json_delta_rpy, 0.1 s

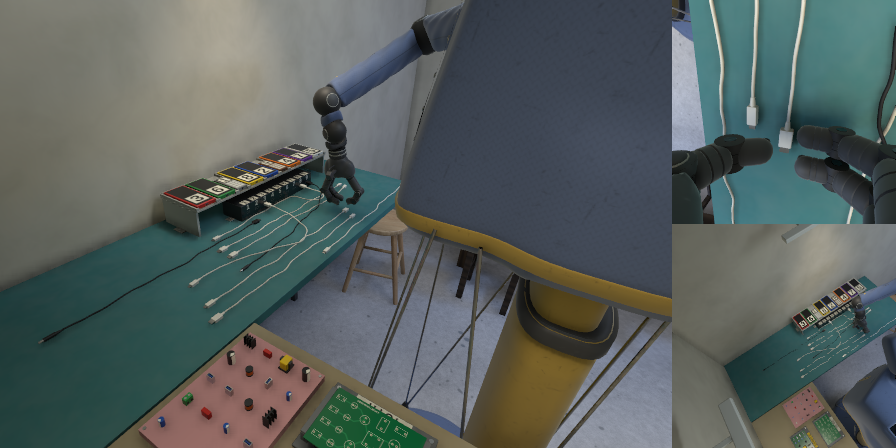R 527 -390 39, -14 -12 -98, 99 -1 -14, 20, tips 0 -22 158, 15 21 160, -15 21 160. Base. Camera -7 686 629, 40 -77 -49, -87 -49 5

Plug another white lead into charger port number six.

{"arm": {"position": {"x": 0.1, "y": -0.3, "z": -5.6}, "rotation": {"roll": 0.3, "pitch": -0.6, "yaw": -0.1}}}
